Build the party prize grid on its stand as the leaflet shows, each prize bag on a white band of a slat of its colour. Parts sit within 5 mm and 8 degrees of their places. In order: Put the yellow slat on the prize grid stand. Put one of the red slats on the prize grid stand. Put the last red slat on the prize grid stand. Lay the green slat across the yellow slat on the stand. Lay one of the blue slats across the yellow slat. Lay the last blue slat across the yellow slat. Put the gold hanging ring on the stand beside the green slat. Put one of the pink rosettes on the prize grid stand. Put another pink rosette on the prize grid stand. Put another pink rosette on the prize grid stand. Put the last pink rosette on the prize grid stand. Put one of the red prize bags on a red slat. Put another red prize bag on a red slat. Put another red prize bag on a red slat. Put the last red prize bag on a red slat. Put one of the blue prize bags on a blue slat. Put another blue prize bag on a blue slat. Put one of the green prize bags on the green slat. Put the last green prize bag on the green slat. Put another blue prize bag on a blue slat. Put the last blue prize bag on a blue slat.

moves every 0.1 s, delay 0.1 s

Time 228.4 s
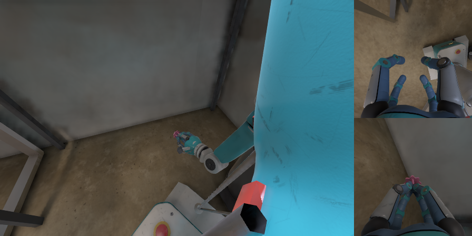C546 R503628338438528573569474568003t500492625i500500622m500509624r492500624e559544301 L397523221499600501522499598048t500531623i531500623m500469623r469500623e380483151 E448546

R501478500e501480494 L501478499e504479499
R501478499e501480494 L500478499e503479499
R500477500e501480494 L500478500e503479500
R500478500e499480494 L500479500e503479500
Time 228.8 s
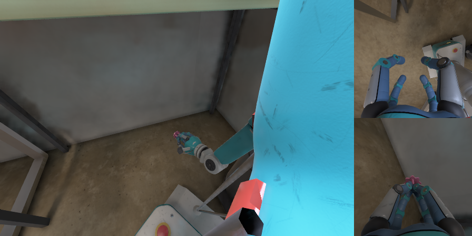C546 R503629338438528573569474568003t500492625i500500622m500509624r492500624e560545299 L396524221499600501522499598048t500531623i531500623m500469623r469500623e381483151 E448546

R501479500e500480494 L501479500e503479500
R501479499e499481495 L501480499e503480500
R501479499e500480495 L500479499e503480500
R501478499e501480495 L500478500e503479500
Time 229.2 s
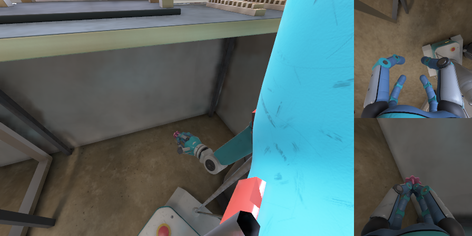C546 R503629338438528573569474568003t500492625i500500622m500509624r492500624e560545297 L396525222499600501522499598048t500531623i531500623m500469623r469500623e383483151 E448546

R500479500e500480495 L500479500e503479500
R500479500e499481495 L501480500e503480500
R501479500e500481495 L501479499e503480500
R501479500e501480495 L500479499e502480500
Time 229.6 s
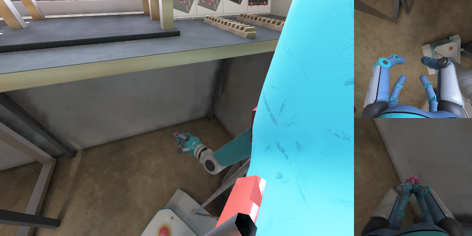C546 R503630338438529573569474568003t500492625i500500622m500509624r492500624e560546295 L396525222499600501522499598048t500531623i531500623m500469623r469500623e384484151 E448546

R501480499e499481495 L500480499499500500500e502481500
R501480499e498481495 L500481500e502481501
R501479500e499480495 L501480500e502480500
R501481500e496481495 L501481500e503480499
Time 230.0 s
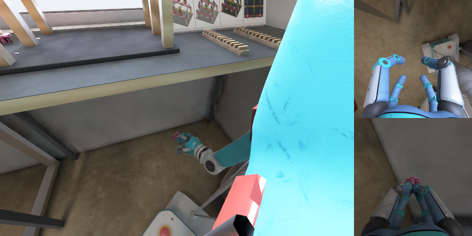C546 R503630338438529573569474568003t500492625i500500622m500509624r492500624e560546293 L396526222499600500522500598048t500531623i531500623m500469623r469500623e385484151 E448546

R501484499e490482494 L500484500e503482499
R500488499e484484495 L500488500e503486499
R500492499e488489496 L500492499e502491499
R500496500500500499500e497496497
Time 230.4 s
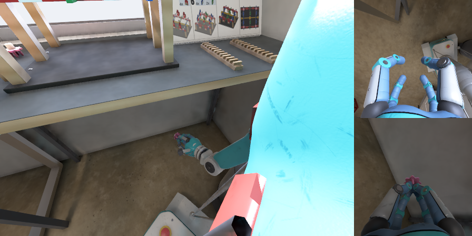C546 R503632338438529573569474568003t500492625i500500622m500509624r492500624e555547290 L396528222499600500522500598048t500531623i531500623m500469623r469500623e385485151 E448546

hold
L501498500
R500498500
hold
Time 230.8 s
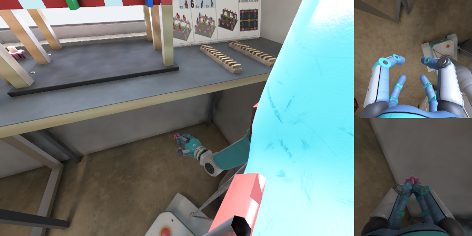C546 R503633338438530573568474568003t500492625i500500622m500509624r492500624e555547290 L396528222500600500522500598048t500531623i531500623m500469623r469500623e386485151 E448546

hold
R500495500e500497499 L500495500
R500490501e499493498 L500490500e501491500
R499485500500500501500e498487497 L500485500e501486499
R500480500e498483497 L501481499e502482499
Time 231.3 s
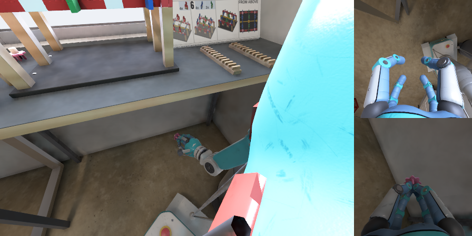C546 R503633338438530573568474568003t500492625i500500622m500509624r492500624e555547289 L396528222499600500522500598048t500531623i531500623m500469623r469500623e386485151 E448546

R500476500e503479497 L501477499e502478499
R500472500e511478495 L500473499e501476500
R500472500e512478495 L500472500e501476500
R501475500e504479497 L500475500e501477500
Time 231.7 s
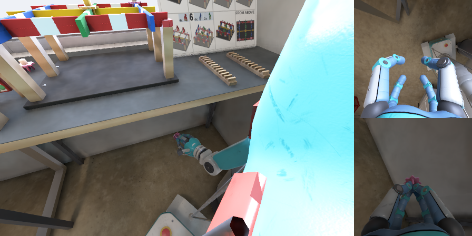C546 R502632338438529573569474568003t500492625i500500622m500509624r492500624e557548288 L396527222499600500522500598048t500531623i531500623m500469623r469500623e386484151 E448546

R501478500e497479498 L500478500e502478499
R501478500e497479498 L500479500e502479499
R500477500e498479499 L501478500e501479499
R500477499e499479498 L501477500e501478499
